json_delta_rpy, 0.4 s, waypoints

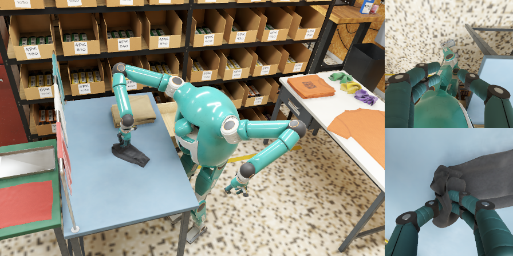R 371 -298 862, 1 -26 -96, -7 96 -26, 2, tips 0 -14 146, 12 6 147, -12 6 147. L 163 415 961, -11 -23 -97, 91 -41 0, 27, tips 0 23 146, 12 -21 147, -12 -21 147. Base. Camera 1125 980 2279, -55 -52 -65, -74 66 10

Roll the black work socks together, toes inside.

{"right": {"position": {"x": 0.1, "y": -4.9, "z": 2.7}, "rotation": {"roll": -13.7, "pitch": -0.9, "yaw": -1.4}, "grip": 0.00, "thumb": {"thumb_x": 0.0, "thumb_y": 28.6, "thumb_z": -16.0}, "index": {"index_x": 0.0, "index_y": -21.3, "index_z": -11.7}, "middle": {"middle_x": 0.0, "middle_y": -22.2, "middle_z": -12.0}}, "left": {"position": {"x": 0.1, "y": -0.1, "z": 0.0}, "rotation": {"roll": 0.0, "pitch": -0.1, "yaw": -0.1}, "index": {"index_x": 0.0, "index_y": 0.1, "index_z": -0.1}, "middle": {"middle_x": 0.0, "middle_y": 0.3, "middle_z": -0.1}}}
